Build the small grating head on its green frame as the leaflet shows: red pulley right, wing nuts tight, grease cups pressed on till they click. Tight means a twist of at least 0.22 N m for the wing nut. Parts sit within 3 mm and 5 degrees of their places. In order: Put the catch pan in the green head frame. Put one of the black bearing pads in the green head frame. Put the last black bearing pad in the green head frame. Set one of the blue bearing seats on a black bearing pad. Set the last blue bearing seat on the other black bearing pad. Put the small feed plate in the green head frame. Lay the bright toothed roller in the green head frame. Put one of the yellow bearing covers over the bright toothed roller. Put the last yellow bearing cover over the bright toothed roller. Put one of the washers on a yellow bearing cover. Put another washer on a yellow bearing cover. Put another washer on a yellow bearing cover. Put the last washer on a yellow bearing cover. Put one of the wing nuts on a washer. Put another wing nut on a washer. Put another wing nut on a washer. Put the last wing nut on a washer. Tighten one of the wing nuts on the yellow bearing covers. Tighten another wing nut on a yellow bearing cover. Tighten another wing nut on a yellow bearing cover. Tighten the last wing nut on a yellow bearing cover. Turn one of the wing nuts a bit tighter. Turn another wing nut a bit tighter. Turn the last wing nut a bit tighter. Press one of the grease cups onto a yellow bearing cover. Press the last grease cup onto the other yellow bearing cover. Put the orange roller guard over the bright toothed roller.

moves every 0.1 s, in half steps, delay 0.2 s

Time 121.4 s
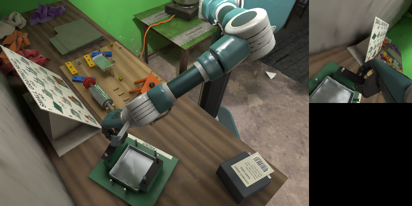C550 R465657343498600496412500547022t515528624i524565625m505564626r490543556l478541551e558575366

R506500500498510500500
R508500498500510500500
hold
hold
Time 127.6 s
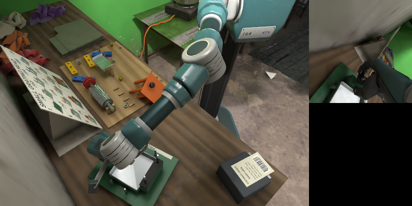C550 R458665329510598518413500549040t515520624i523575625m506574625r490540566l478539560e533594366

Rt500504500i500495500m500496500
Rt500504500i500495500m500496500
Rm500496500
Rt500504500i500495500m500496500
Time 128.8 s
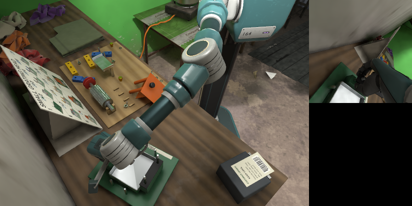C550 R458665329510598518413500549018t515529625i524563626m506560626r490540566l478539560e533594366

Rt501509498i500495499m500496498
Rt502525492i498488496m499490494r500501498l501500498
Rt504538483i497481492m498484489r500500497
R502496504500500500500t505538481i497480492m498483489l501500497
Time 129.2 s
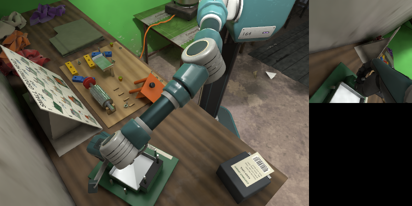C550 R457665329510598518413500549015t515529624i524562626m507555626r490540566l478539560e533594366

R500492504i497480492m498484491r500500497
Ri497483493m497486493r500500497l500500498
Rr500500497l500500498
Ri498482492r500500497l500500498
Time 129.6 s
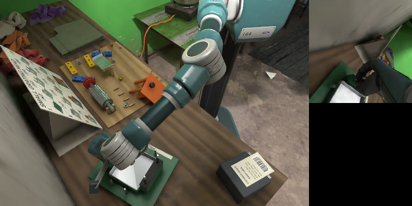C550 R458666329511598518413501549004t516536623i523558624m507551622r490540563l479539557e533594366

R498486504
R498484504496500504500r500501497l500501498
R498482504494500504500
R500478504492500504500
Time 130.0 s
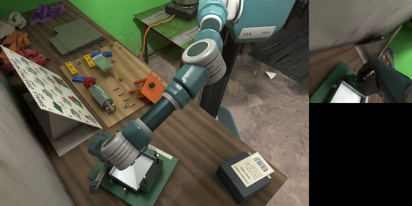C550 R458666329511598518413501549004t515536623i522558624m505551623r491540559l479540554e533594366

R498476504494500506500t504535482m500488494r499501499l500501498
R498474504494500506500t505535482i498483493m499486492r499501499
R498472504
R498470504494500504500
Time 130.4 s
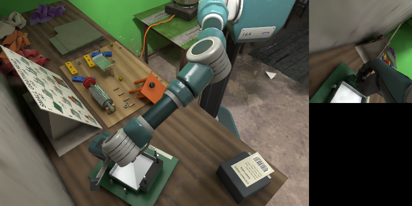C550 R458666329509599514413501549004t515535623i523558624m505551623r490541557l479541552e537592365

R498470500t504536481m499487492r500502499
hold
hold
R496472500494502498500
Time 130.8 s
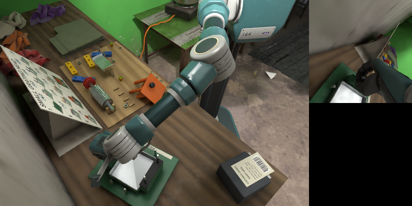C550 R458666330508599511413502549005t517535623i525558624m507550623r490542556l478541551e539590365

R496472500492504490500
R494472502488504484500
R494474502488504484500
R496474500496500498500
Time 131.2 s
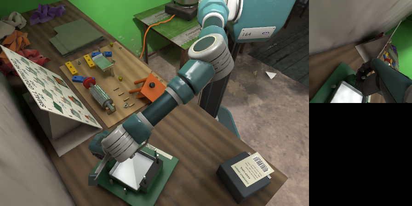C550 R458666329512599508414506551005t516535623i525558624m506550622r490543556l478541551e536589365

R498474500506496516500
R498474500513492528500
R500474500515490532500
R500474498515490532500
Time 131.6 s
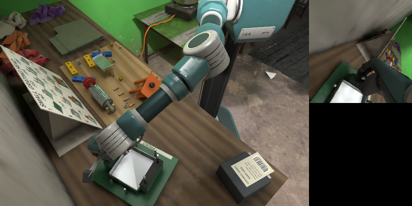C550 R458666329515599507415510551005t516535623i525558624m506550622r490543556l478541551e535588366

R500482502513492524500t504531483i496486494m499491495
R494494506504498506500t502527485m499491495
R490500510494504488500t502525487m500494498
R490500512487508474500t503526486i499488495
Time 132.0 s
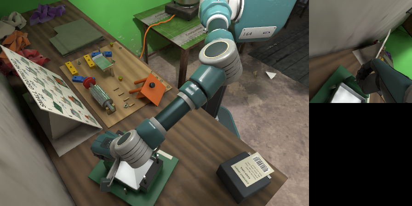C550 R459662328494598516412487545000t517545620i523551622m505542618r490543556l478541551e544593364

R492500512485510470500
R494500512485510472500i499486494
R494500510487508478500t503528485m500495497
R496500508498502494500m500494497
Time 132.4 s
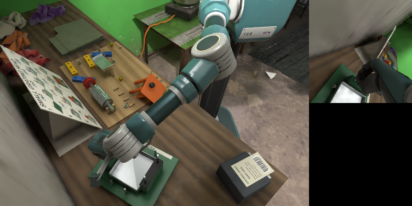C550 R458662328510599508413504550000t516544621i522552623m505540618r490543555l478541551e537589365

R498502508508496514500
R498502508515492526500t503529484i497485493
R498502508517492530500
R498502508517492530500t502529484i498487494m499492495
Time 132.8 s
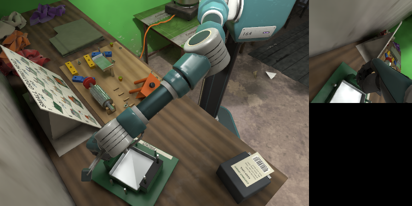C550 R458662328514599506414509551000t517544621i523551623m505540619r490543555l478541551e535587366

R496502510515492524500
R494502510506498506500
R492502508496504488500t501529483i496490495m499491493
R490502508492506482500t500530483i496491496
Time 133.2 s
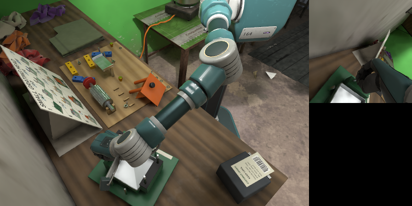C550 R459662329494599516412488545000t518544621i524549622m505542620r490543555l478541551e544594364

R492502508492504484500
R492502508496502490500i497489495
hold
R494502506
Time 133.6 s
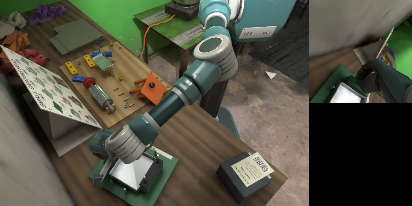C550 R458662329505599511413499549000t518544621i524550622m505541619r490543555l478541551e539590365

hold
Rt500523488i498491496m499494496
R492508510t500508497i499497499m500498499
R490514510t500499500i500501500m500501500
R490514510500502500500t500499500i500502500
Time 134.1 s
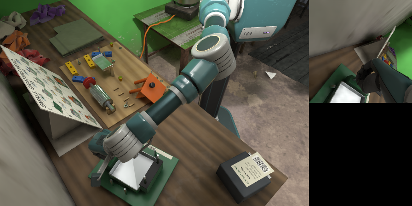C550 R458662329507599511413501549000t518543622i523550622m505541619r490543555l478541551e538590365

Rt499499500i500503501m500504501
Rt499499499i501505501m500506502
R496508508t498496500i502511503m501513505r500499501l500499501
R496506508500500502500t497492501i502516504m501521508r500500503l500499504
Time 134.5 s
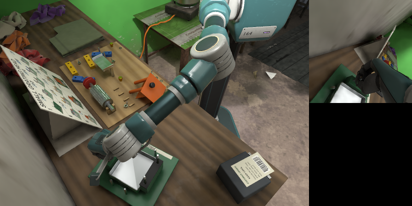C550 R458663329506599510413501549000t518540622i523548621m505538616r490543556l478541551e537591365

R494504508498500502500t496491502i503520505m502529511r500499505l500499503
R496500506496500502500t497495502i500515504m503532512r500497505l501499506
R502494504496500502500t499498501i499502501m501513504r500498506
R506488504496500502500i499495500m500498500r500500503l501499504
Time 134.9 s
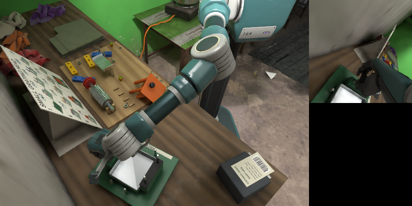C550 R456664330505599509413500549017t515531624i525565625m506561624r490542560l478540554e538590365

R504488504496500502500t500502501i499493499m499492499r500501503l500500502
Rr500500502
R504496504t500502500l500500501
hold
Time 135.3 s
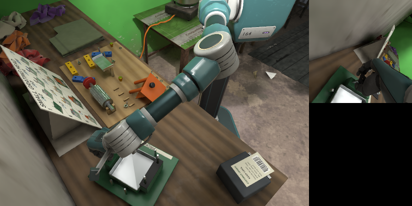C550 R457662330504600506413500549018t515530625i524563626m507564626r490541564l479539559e540588365

hold
hold
hold
Rt500496500i500504500m500504500
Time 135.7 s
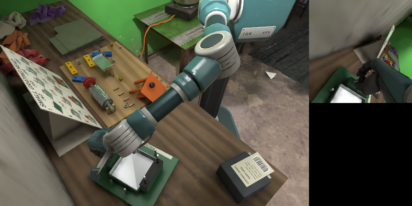C550 R457662330504600506413500549015t515532625i523562626m506562626r490541565l479539560e541588365

Rt500490500i500510500m500509500
Rt500489500i500511500m500511500
hold
hold
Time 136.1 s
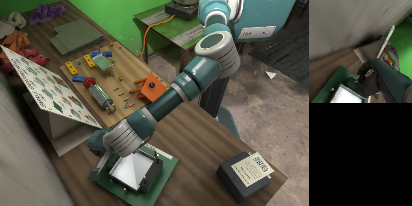C550 R457662330504600506413500549027t515526625i523568626m506568626r490541565l479539560e541588365

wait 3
R502498502
hold
R504496502
hold
R504496502498500502500
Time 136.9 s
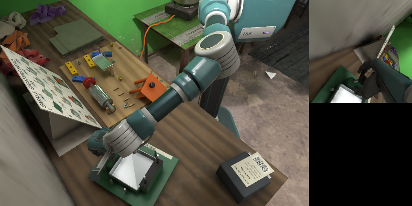C550 R457662330504600506413500549038t515521624i523573626m506574626r490541565l479539560e541588365

R504496506496500502500
R506494510492500504500
R510492514488500506500
R512490516484500508500
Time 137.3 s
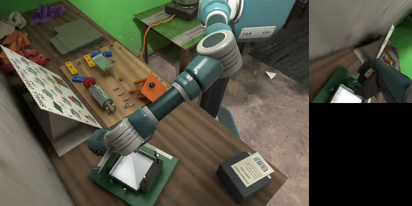C550 R457662330503600504413500549038t515521624i523573626m506574626r490541565l479539560e542587365

R513490520484500510500
R513490520482502510500
R512490518482502510500
R510490516486500508500
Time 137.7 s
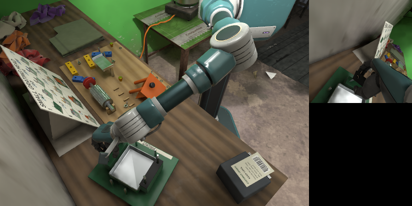C550 R459660333497600493413500549038t515521625i523573626m506574626r490541565l479539560e550582365

R508492514490500506500
R504494510494500504500
hold
hold
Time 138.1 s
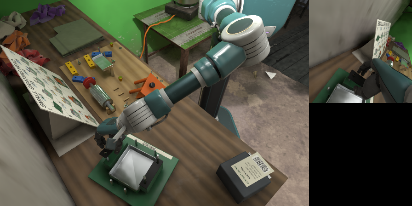C550 R461658335491598483413501550038t515521625i523573626m506574626r490541565l479539560e556578365

Rt500503500i500498500m500497500
Rt500506500i500495500m500494500
Rt500506500i500495500
Rt500505500i500494500m500494500
Rt500505500i500494500m500494500
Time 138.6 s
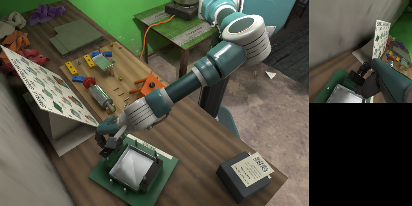C550 R461658335491598483413500550031t515524625i523570626m506570626r490541565l479539560e557578366

Rt500499500i500494500m500494500
Rt500503499i500498499m500497499
Rt501513496i499495498m499494497r500500499l500500498
Rt502523493i499493497m499492495r500500497l501500497
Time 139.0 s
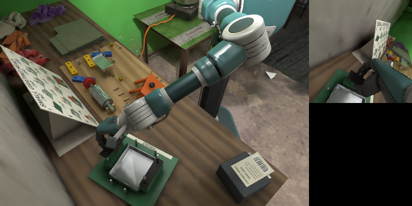C550 R461658335491598483413500550026t515525625i524565626m507565627r490541565l479539560e557578366

Rt503525492i499490497m499490495
Rr500500497l501501497
Rt502523493m500489496r500500497
Ri498489497l500500498
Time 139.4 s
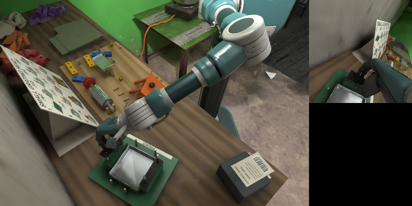C550 R461658335491598483413500550023t515528624i524565625m506565625r490541563l479539557e557578365

Rr500500497l500500498
hold
Rt502522493r500501497l500501498
hold
R502498502502500500500
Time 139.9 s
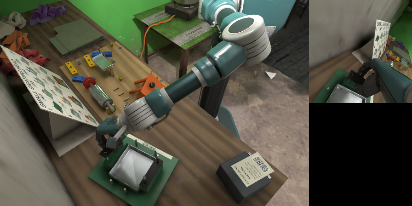C550 R461658335491598483413500550023t515528624i523566625m507565625r490540559l479540554e557578366

R502496500506500498500r499501498l500501498
R502496500508500496500
R502494500508500496500
R502494500508500496500
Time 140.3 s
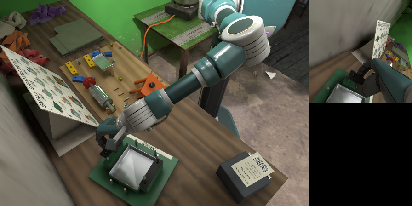C550 R461658335492599486413500550023t515528624i523566625m507565625r490542557l478541552e556579365

R502496502508500498500
R502496502506500498500
hold
hold
